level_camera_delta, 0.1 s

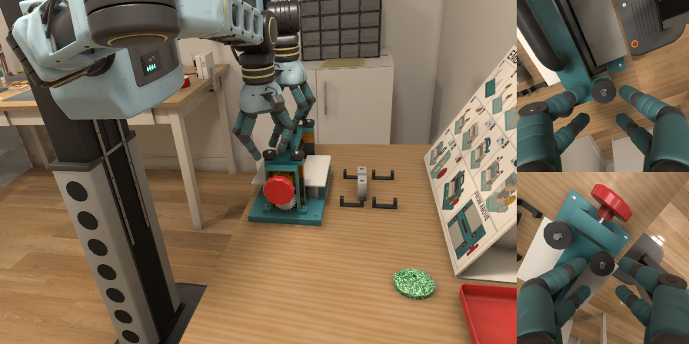R -18 314 708, -1 100 0, -93 -1 -38, 34, tips 18 -25 131, 19 25 131, -19 23 130, -19 -23 130. L 42 314 871, 0 100 0, -80 -1 60, 35, tips 19 26 131, 19 -26 131, -19 -24 131, -19 24 131. Base. Camera 1257, -5 46 89, 99 10 0

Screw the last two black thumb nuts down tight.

R495500497500461499501t499500500i500501500m500501500r500499500 L495501503500461500498t500499500i500501500m500499500r500501500 B500500500
